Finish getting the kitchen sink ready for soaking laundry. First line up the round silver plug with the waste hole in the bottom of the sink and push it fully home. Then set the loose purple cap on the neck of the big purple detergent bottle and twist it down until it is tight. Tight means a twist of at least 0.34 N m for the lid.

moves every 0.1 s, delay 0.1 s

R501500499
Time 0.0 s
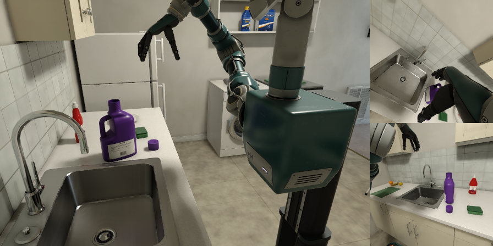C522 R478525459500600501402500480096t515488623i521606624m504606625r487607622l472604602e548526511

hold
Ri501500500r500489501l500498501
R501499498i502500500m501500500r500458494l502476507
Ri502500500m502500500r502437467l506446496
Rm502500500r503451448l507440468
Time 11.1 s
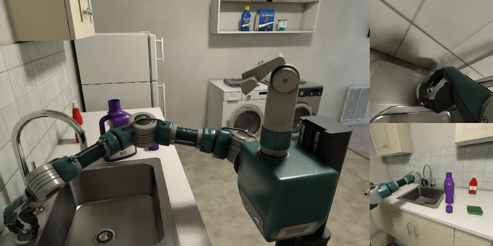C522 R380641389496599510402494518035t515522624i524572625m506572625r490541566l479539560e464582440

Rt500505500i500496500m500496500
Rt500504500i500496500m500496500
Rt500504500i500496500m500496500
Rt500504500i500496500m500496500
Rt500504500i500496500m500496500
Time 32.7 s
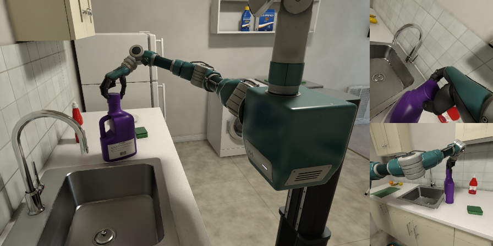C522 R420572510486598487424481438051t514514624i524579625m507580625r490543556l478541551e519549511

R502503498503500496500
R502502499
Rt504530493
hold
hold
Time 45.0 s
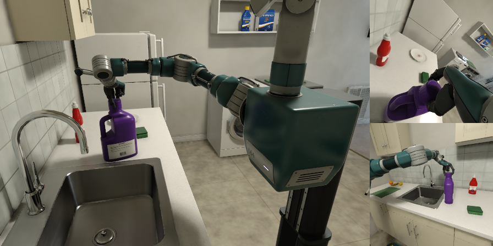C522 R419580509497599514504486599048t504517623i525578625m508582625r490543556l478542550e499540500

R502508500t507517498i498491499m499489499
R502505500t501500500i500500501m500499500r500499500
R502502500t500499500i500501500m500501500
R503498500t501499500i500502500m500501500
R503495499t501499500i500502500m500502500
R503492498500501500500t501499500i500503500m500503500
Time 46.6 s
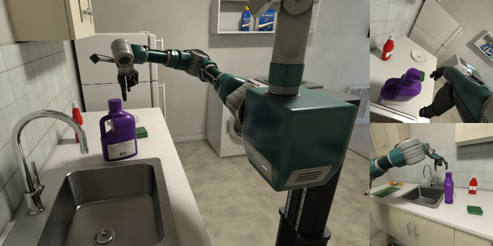C522 R441566496495599513485486598084t515497624i524597626m507597625r490541565l479539560e517535508

R514501490499496499500e510500504
R506500495500498499500e504501502
R502500498e501501501
hold
hold
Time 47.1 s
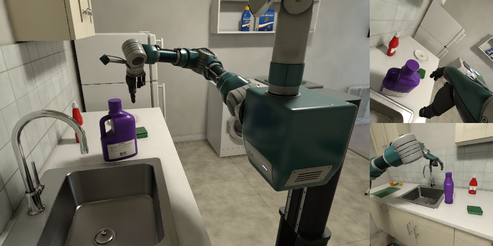C522 R445566493496599513479487597084t515497624i524597626m507596625r490540566l479539560e520534509

hold
hold
hold
hold
hold
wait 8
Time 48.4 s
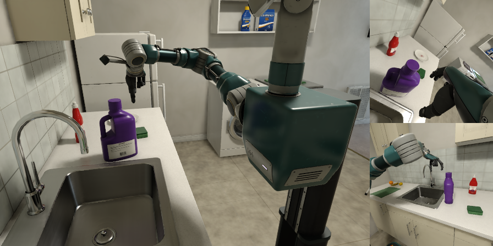C522 R445566493496599512479487597084t515497624i524597626m507596625r490540566l479539560e520534509

hold
hold
hold
hold
hold
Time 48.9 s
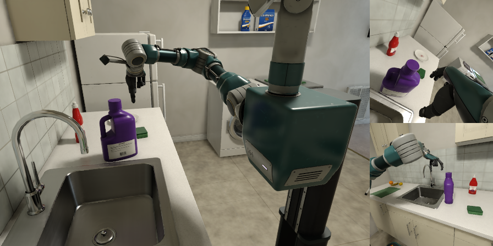C522 R445566493496599512479487597084t515497624i524597626m507596625r490540566l479539560e520534509

done
